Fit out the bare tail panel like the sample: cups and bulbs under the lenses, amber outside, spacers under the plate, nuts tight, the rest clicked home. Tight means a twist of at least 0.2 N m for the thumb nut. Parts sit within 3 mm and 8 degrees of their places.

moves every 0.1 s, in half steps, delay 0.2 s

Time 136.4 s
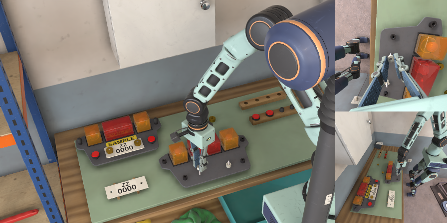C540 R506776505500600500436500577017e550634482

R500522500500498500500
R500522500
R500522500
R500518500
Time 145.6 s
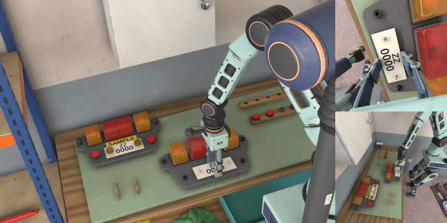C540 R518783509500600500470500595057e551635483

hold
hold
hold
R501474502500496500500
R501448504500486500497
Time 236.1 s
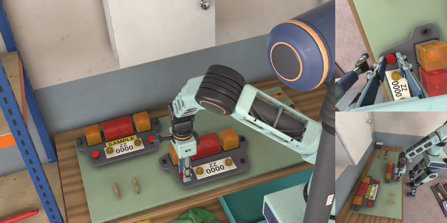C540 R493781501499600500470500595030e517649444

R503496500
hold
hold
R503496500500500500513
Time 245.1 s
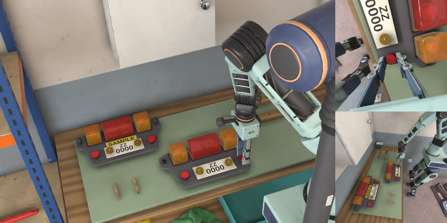C540 R544781517499600500471500596030e535638470

R501500502
R503496500
hold
hold
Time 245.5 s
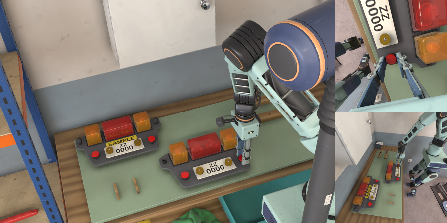C540 R544781517500600500471500596030e535637469

R501496502500500500513
hold
hold
hold
hold
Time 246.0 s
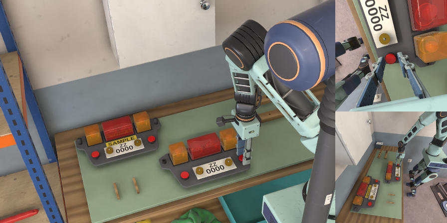C540 R544780517500600500471500596044e536637469

hold
R503478503
R509456511e506482474
R530456535e512488495
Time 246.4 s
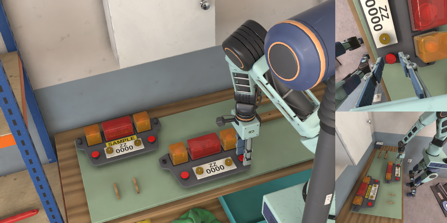C540 R544777518500600500471500596043e536636468

R552468561500500500497
R568482579499500498500
R571492582499500498496
R568498582
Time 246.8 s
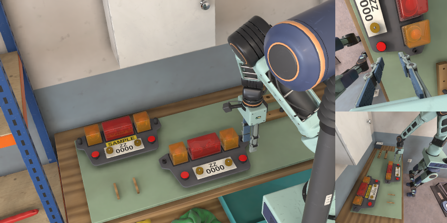C540 R556771531500600500471500596039e540635472

R568500582
R568500582
R568498582502500499497
R568498582
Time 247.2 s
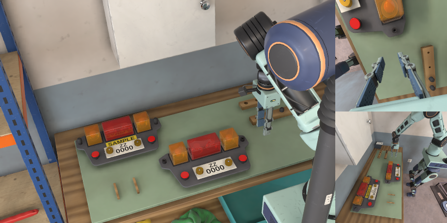C540 R570771549500600499471501596038e545642487

R568500582e530538559
R568500579e531542558
R566500580503500500497
R568502582
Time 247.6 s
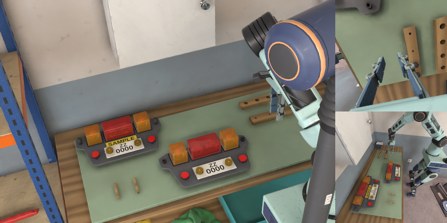C540 R583771565500600499471501596036e552650500

R566506580502498499500
R557514569
R547520557
R530524535
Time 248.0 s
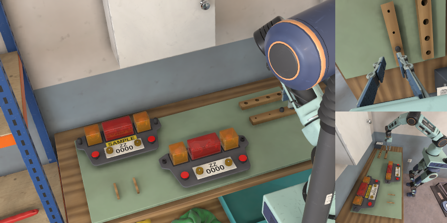C540 R597772582500600499470501595033e563661512

R513524518
R502516506
hold
R500502500
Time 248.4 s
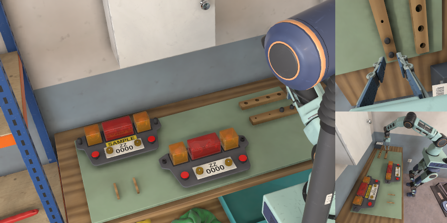C540 R601777587500600500470500595033e567667516

hold
hold
hold
R500516500
R500532500
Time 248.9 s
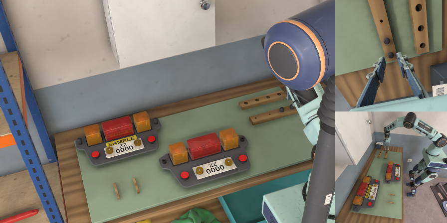C540 R601777587500600500470500595033e567667516

R500534500
R500524500
R500516500
R500510500
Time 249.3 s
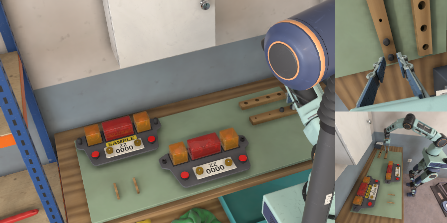C540 R601783587500600500470500596033e567670518

hold
hold
hold
R500500500500500500475
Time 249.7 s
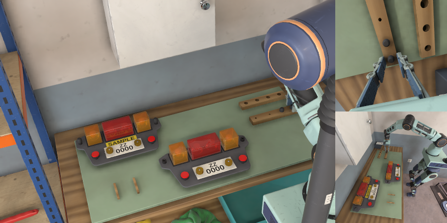C540 R601784587500600500470500596033e568671518

hold
hold
hold
hold
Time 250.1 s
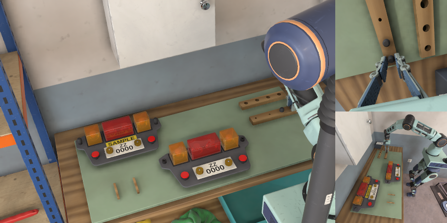C540 R601784587500600500470500596017e568671518

hold
hold
hold
hold
